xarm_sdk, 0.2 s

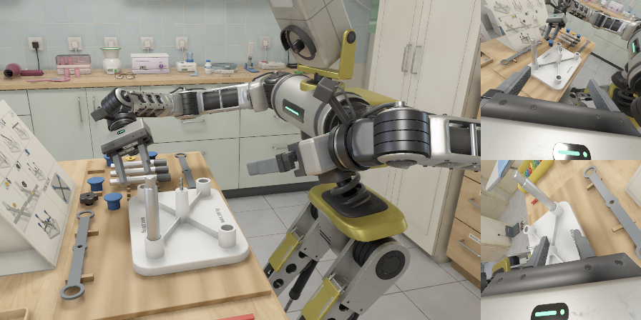R 476 -25 146, -11 78 -62, 90 -18 -39, 48. L 257 286 276, 37 -83 -41, -91 -41 0, 110. Base. Camera 507 854 507, -28 -89 -35, -96 30 2
right.set_servo_cartesian([475.8, -25.1, 146.2, -147.7, -43.3, 55.4])
right.set_gripper_position(374)
left.set_servo_cartesian([256.9, 286.4, 276.4, 179.7, -66.0, -65.7])
left.set_gripper_position(850)
base.move(0.0, 0.0, 0.0)

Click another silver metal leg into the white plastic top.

right.set_servo_cartesian([476.2, -49.4, 142.2, -148.0, -35.2, 50.1])
base.move(0.0, 0.1, 0.0)
